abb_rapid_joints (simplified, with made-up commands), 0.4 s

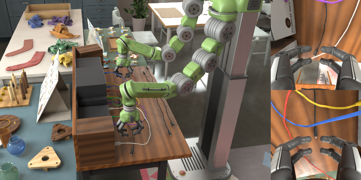R joints 9 9 13 89 123 144 130, 497 -265 45, 0 0 -100, 96 -28 0, 20, tips 18 -18 130, 18 18 130, -18 18 131, -18 -18 131. L joints 21 24 19 65 127 139 109, 558 380 86, -1 0 -100, -100 -5 1, 21, tips 18 19 130, 18 -18 131, -18 -18 130, -18 19 131. Torso joints 739. Base. Camera 735 1472 1022, -15 -84 -53, -98 18 1
T_ROB_R: MoveAbsJ [9.4,9.1,12.9,88.9,123.0,144.1,130.1], v10, fine, tool0;
T_ROB_R: g_MoveTo 20.4;
T_ROB_R: Set_thumb [18.3,-17.9,130.5];
T_ROB_R: Set_index [18.4,18.5,130.4];
T_ROB_R: Set_middle [-18.4,18.2,130.8];
T_ROB_R: Set_ring [-18.4,-18.4,130.6];
T_ROB_L: MoveAbsJ [20.9,23.8,19.2,65.0,126.9,138.5,109.0], v10, fine, tool0;
T_ROB_L: g_MoveTo 21.1;
T_ROB_L: Set_thumb [18.5,18.7,130.0];
T_ROB_L: Set_index [18.4,-18.4,130.6];
T_ROB_L: Set_middle [-18.4,-17.9,130.2];
T_ROB_L: Set_ring [-18.4,18.9,130.6];
Set_torso [739.1];
Set_base [0.0,0.0,0.0];

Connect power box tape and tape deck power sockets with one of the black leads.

T_ROB_R: MoveAbsJ [9.1,10.9,6.3,86.2,132.9,130.2,138.8], v150, fine, tool0;
T_ROB_R: g_MoveTo 20.6;
T_ROB_R: Set_thumb [18.7,-18.7,130.8];
T_ROB_R: Set_index [18.4,18.6,130.3];
T_ROB_R: Set_middle [-18.4,18.0,130.7];
T_ROB_R: Set_ring [-18.4,-18.6,130.7];
T_ROB_L: g_MoveTo 21.0;
T_ROB_L: Set_thumb [18.1,17.9,130.3];
T_ROB_L: Set_index [18.4,-18.4,130.5];
T_ROB_L: Set_middle [-18.4,-17.8,130.3];
T_ROB_L: Set_ring [-18.4,19.3,131.0];
